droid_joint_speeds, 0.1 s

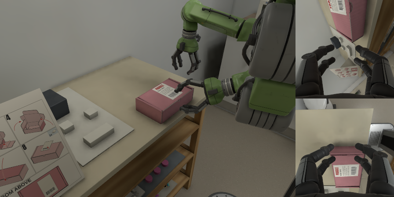R joints -6 -17 70 46 41 -121 -133, 497 -156 126, 2 0 -100, -100 -1 -2, 51, tips 18 -33 146, 18 33 147, -18 33 146, -18 -33 147. L joints -72 -50 68 61 -25 -114 116, 358 68 133, 79 41 -44, -56 20 -81, 51, tips 18 33 147, 18 -33 147, -18 -33 147, -18 33 147. Torso joints 834. Base. Camera -2 667 603, 54 -62 -57, -75 -67 1

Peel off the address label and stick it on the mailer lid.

done
